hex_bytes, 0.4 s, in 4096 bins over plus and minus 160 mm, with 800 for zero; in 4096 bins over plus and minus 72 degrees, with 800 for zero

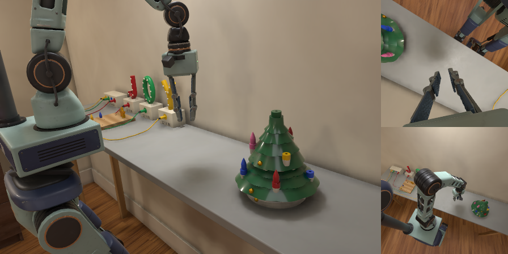R -36 268 908, 1 100 0, -99 1 11, 27. Base. Camera 438, -3 32 95, 100 8 0

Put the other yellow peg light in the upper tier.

427AED85B7FD7FF7BECEC800800800
